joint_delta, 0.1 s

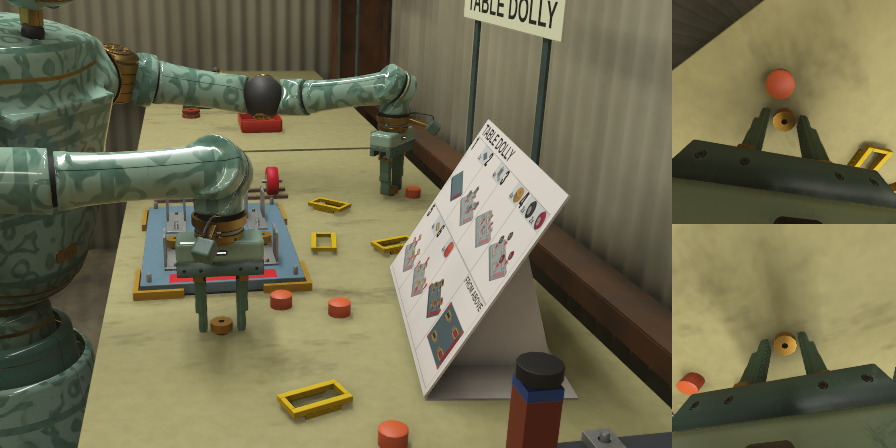R joints 102 41 -88 80 -128 109 66, 614 -263 18, 0 0 -100, -88 -47 0, 39. L joints 88 40 -52 50 107 -125 -145, 652 436 19, 1 0 -100, -21 -98 0, 39. Torso joints 188. Base. Camera 1071 -1131 495, -31 89 -33, 94 33 2

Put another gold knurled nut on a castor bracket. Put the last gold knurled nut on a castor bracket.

R501499500497500501498461 L501498500495498502497461 B500500500
